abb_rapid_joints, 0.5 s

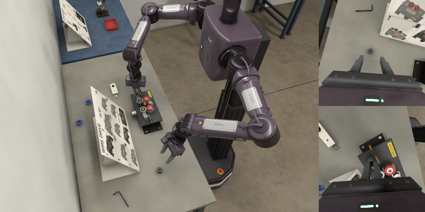R joints 82 28 -102 88 -73 -6 77, 481 -105 104, 0 1 -100, -96 28 1, 9. L joints 85 87 -116 125 -43 -36 -50, 407 355 121, 43 11 -90, 25 -97 0, 50. Torso joints 892. Base. Camera 551 923 1224, -12 -62 -77, -98 20 0
T_ROB_R: MoveAbsJ [81.9,27.5,-102.3,88.2,-73.2,-6.3,76.7], vmax, fine, tool0;
T_ROB_R: g_MoveTo 9.0;
T_ROB_L: MoveAbsJ [85.3,86.6,-116.1,125.2,-43.3,-35.9,-50.3], vmax, fine, tool0;
T_ROB_L: g_MoveTo 49.6;
Set_torso [892.3];
Set_base [0.0,0.0,0.0];

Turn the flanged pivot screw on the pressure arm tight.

T_ROB_R: MoveAbsJ [81.4,27.6,-101.5,87.8,-73.6,-6.9,143.2], vmax, fine, tool0;
T_ROB_R: g_MoveTo 0.0;
